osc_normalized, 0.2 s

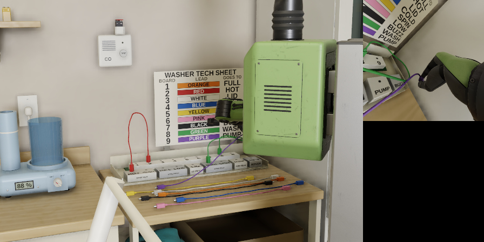R 326 -702 138, -28 -42 -86, -10 -88 47, 2, tips 15 34 124, 16 58 126, 6 44 67, -10 41 60. Base. Camera -189 1037 542, 42 -89 -19, -91 -42 -1

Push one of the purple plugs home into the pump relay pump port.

[0.038, -0.031, 0.022, -0.034, -0.188, -0.133, 1.00, 0.000, 0.000, 0.000, 0.000, 0.000, 0.000, 0.000, 0.000, 0.000, 0.000, 0.000, 0.000, 0.000, 0.000, 0.000]
